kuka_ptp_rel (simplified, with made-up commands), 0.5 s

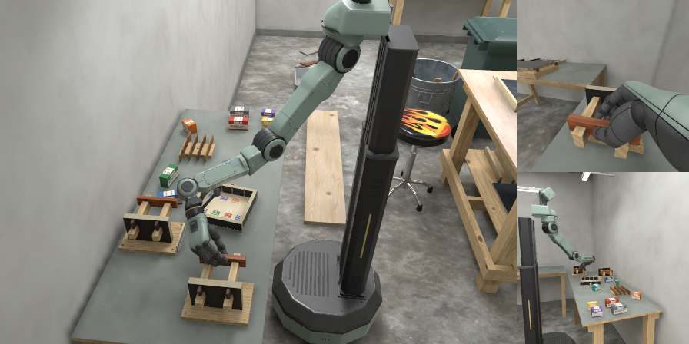R joints -37 39 46 56 -82 -46, 428 529 116, -59 14 -79, 6 99 12, 13, tips 21 39 149, 32 71 151, 8 71 150, -14 52 67. Torso joints 760. Base. Camera 186 1459 1237, 10 -78 -62, -99 -12 0

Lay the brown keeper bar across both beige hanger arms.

PTP_REL {A1 -0.01, A2 0.03, A3 -0.07, A4 0.00, A5 0.03, A6 -0.02}
GRIP(32.3)
SET_thumb({thumb_x -2.0, thumb_y -17.7, thumb_z 1.7})
SET_index({index_x 0.8, index_y 16.4, index_z 0.4})
SET_middle({middle_x 0.4, middle_y 14.0, middle_z 1.1})
SET_ring({ring_x -0.1, ring_y -1.9, ring_z 4.2})
